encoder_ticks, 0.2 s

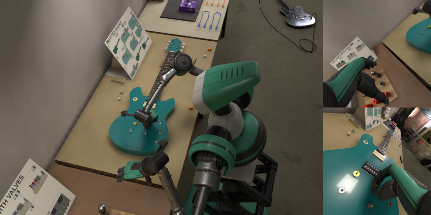R joints 129 1 -114 89 105 -105 163, 476 -2 59, 1 -1 -100, 10 -99 1, 11, tips 14 33 124, 24 59 125, 7 59 124, -10 42 56, -22 42 51. L joints -2 70 75 128 92 -112 20, 337 415 259, 0 0 -100, -100 0 0, 96, tips 15 12 123, 21 -106 124, 4 -106 125, -13 -107 122, -28 -104 102. Torso joints 143. Base. Camera -24 992 1400, 26 -62 -74, -93 -36 -3
3516,2055,756,3055,3238,851,3903,11,14,33,124,24,59,125,7,59,124,-10,42,56,-22,42,51,2029,2846,2897,3499,3098,772,2273,96,15,12,123,21,-106,124,4,-106,125,-13,-107,122,-28,-104,102,143,0,0,2048

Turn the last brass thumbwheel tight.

3515,2056,755,3057,3234,853,3898,0,16,38,122,24,57,124,6,56,123,-10,42,56,-22,42,51,2028,2847,2895,3500,3098,774,2274,96,15,12,123,21,-106,124,4,-106,125,-13,-107,122,-28,-104,102,143,0,0,2048
